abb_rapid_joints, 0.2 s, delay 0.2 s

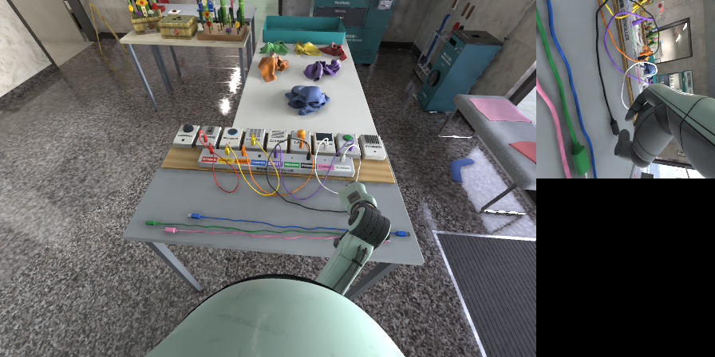R joints 33 4 128 16 -81 -65, 542 -251 31, 30 -55 -78, 91 41 6, 9, tips 22 36 129, 23 77 130, 8 52 90, -13 49 80. Torso joints 503. Base. Camera 106 8 678, 63 7 -77, 11 -99 0
MoveAbsJ [33.5,4.2,128.2,16.2,-80.8,-65.0], vmax, fine, tool0;
g_MoveTo 9.2;
Set_thumb [22.3,36.2,128.9];
Set_index [23.4,76.6,130.4];
Set_middle [8.3,52.3,89.8];
Set_ring [-13.3,48.6,80.0];
Set_torso [502.8];
Set_base [0.0,0.0,0.0];

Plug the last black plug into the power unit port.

MoveAbsJ [23.8,-1.9,127.8,-5.5,-65.0,-55.3], vmax, fine, tool0;
g_MoveTo 9.4;
Set_thumb [22.2,36.4,128.9];
Set_index [23.4,76.5,130.3];
Set_middle [8.3,52.3,90.0];
Set_ring [-13.3,48.6,80.5];
Set_base [0.1,0.0,0.0];
